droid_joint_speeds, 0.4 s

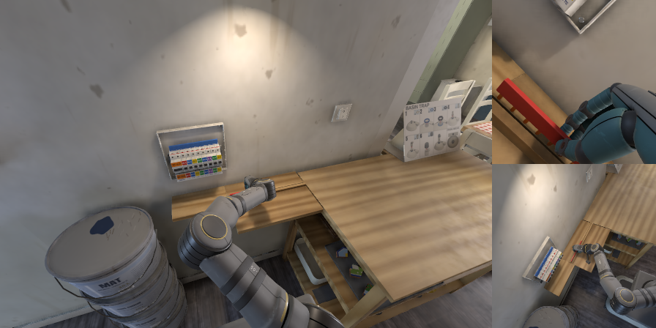R joints -44 66 -71 107 -48 -47 90, 606 -56 892, 28 0 -96, 96 -1 28, 3, tips 13 31 104, 18 47 105, 4 47 105. Torso joints 542. Base. Head -17 38. Camera 22 134 1526, 75 -23 -62, -29 -96 0

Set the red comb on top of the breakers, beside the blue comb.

[-0.05, -0.09, -0.11, 0.00, -0.18, -0.01, 0.12, 1.00, 0.000, 0.000, 0.000, 0.000, 0.000, 0.000, 0.000, 0.000, 0.000, -0.001, 0.000, 0.000, 0.000, 0.00, 0.00]
